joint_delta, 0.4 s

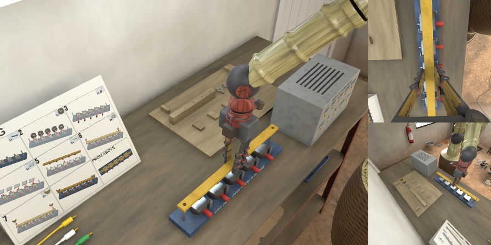R joints -47 7 30 98 0 44 -53, 388 382 948, 0 0 -100, -99 -17 0, 24. Torso joints 190. Base. Camera -99 910 1740, 60 -44 -67, -59 -81 0

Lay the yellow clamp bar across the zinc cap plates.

R500504504501500491500490 B500500500
